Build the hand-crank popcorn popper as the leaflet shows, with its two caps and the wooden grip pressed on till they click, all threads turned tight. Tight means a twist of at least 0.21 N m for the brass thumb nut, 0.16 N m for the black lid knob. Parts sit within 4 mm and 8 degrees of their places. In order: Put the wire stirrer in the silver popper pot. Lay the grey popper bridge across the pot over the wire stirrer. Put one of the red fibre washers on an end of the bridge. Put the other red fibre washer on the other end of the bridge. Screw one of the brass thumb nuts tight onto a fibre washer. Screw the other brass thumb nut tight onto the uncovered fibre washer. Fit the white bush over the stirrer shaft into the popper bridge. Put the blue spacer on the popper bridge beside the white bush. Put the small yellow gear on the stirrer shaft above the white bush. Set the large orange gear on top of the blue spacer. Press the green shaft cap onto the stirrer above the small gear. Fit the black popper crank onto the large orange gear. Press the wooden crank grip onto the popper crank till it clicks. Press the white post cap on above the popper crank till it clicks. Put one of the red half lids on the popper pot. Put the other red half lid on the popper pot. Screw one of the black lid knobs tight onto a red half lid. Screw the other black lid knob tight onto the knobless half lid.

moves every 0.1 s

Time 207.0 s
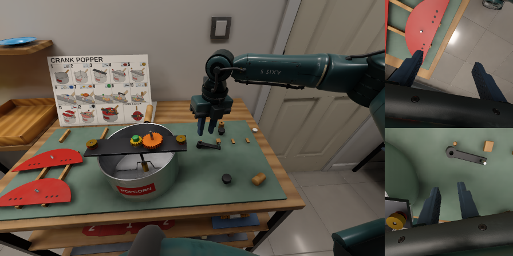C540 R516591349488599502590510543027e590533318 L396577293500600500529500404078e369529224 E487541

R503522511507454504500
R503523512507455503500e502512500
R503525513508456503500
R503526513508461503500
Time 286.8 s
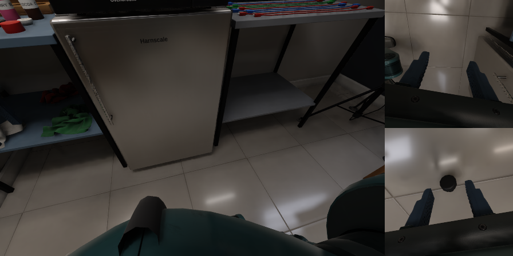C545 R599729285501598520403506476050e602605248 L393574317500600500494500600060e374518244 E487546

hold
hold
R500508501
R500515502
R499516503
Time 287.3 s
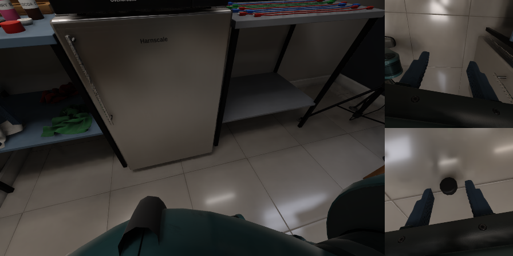C545 R599733285501598520403506476050e598607252 L393574317500600500494500600060e374518244 E487546

R500514502
R499512501
R501508504
R502504505500499500500
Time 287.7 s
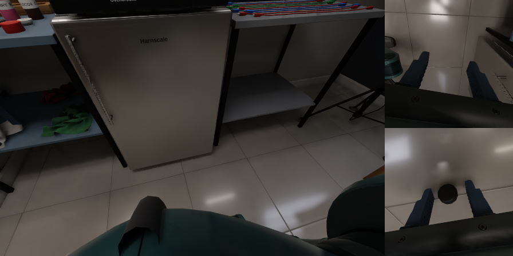C545 R599737286501598520403506476050e589611261 L393574317500600500494500600060e374518244 E487546

R501501502
hold
R499500498500500500460
R500500499500500500460
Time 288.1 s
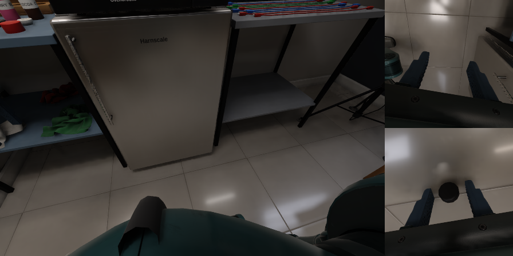C545 R599738287501598521403506476050e588611262 L393575317500600500494500600060e374518244 E487546

R501500500500500500460
R500500501
hold
R500500500500500500460
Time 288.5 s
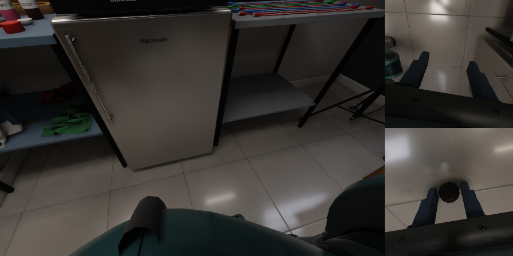C545 R599738287501598521403506476032e588611262 L393575317500600500494500600060e374518244 E487546

R500500499
hold
hold
hold
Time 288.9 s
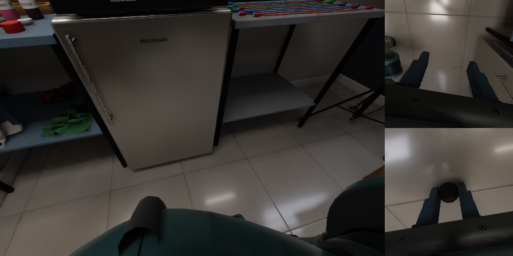C545 R599738287501598521403506476028e588611262 L393575317500600500494500600060e374519244 E487546

R499497495499500500500
R499492495
R501489499
R501489501501500500500
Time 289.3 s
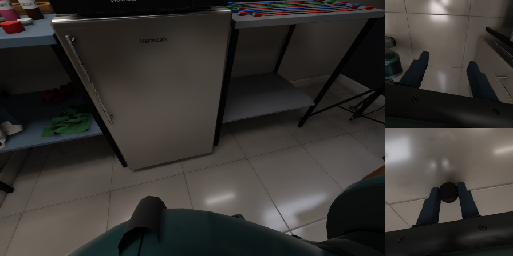C545 R599735286501598520403506476028e595609256 L393575317500600500494500600060e374518244 E487546

R501489499
R501482496
R500473494
R501470495
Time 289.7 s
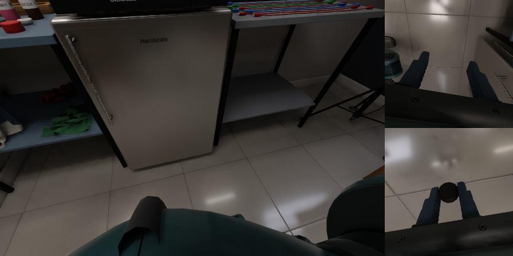C545 R599727284501598520403506475028e603604245 L393575317500600500494500600060e374519244 E487546

R500472496
R500481497
R500492499
hold
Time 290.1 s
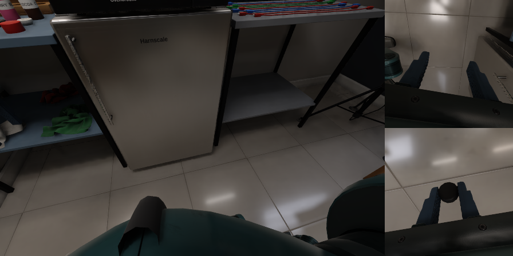C545 R599718283501598521403506475028e610598239 L393575317500600500494500600060e374519244 E487546

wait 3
R499501499
hold
hold
R500500500
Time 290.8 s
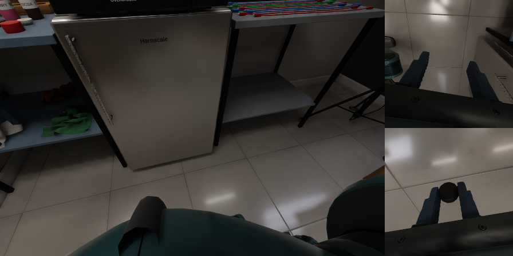C545 R599719283501598521403506475028e609598239 L393575317500600500494500600060e374519244 E487546

R500499500e501498503 L500499500
R500496500e501495503 L500496500
R500492500e501492501 L500492500e500492500
R500489500e500489500 L500489500e500489500
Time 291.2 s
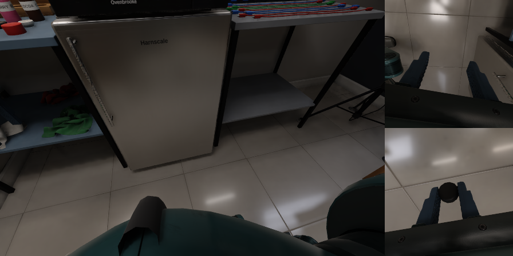C545 R599718283501598521403506475028e610598240 L393574317500600500494500600060e374518244 E487546

R500486500e500486500 L500486500e500485500
R500482500e500483500 L500483500e500482500
R500479500e501480500 L500479500e500480500
R500476500e502477499 L500476500e500479500
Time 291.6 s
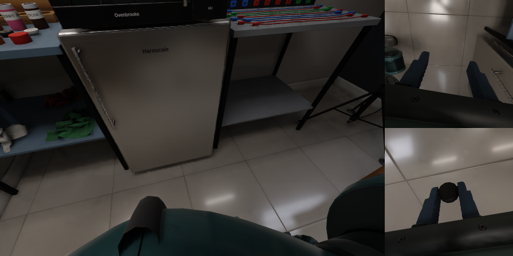C545 R599718283501598521403506475028e610597240 L393574317500600500494500600060e374518244 E487546

R500475500e503477499 L500475500e500478500
R500477500e502478499 L500477500e500479500
R500480500e500480500 L500479500e500480500
R500481500e499481500 L500481500e500480500
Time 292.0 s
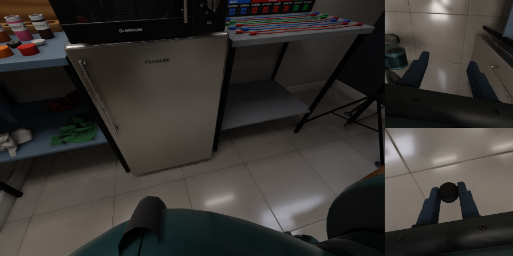C545 R599717283501598521403506475028e611596239 L393573317500600500494500600060e374518244 E487546

R500480500e499480500 L500481500e500480500
R500479500e500479500 L500480500e500479500
R500479500e500479500 L500479500e500479500
R500479500e500479500 L500478500e500479500
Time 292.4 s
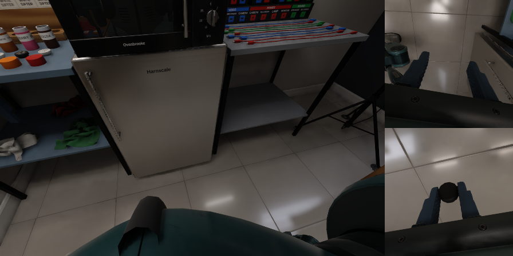C545 R599717283501598521403506475028e611596239 L393573317500600500494500600060e374518244 E487546

R500480500e499480501 L500480500e500480500
R500480500e500480500 L500480500e500479500
R499480500e500480500 L500480500e500480500
R500481500e499480500 L500480500e500480500
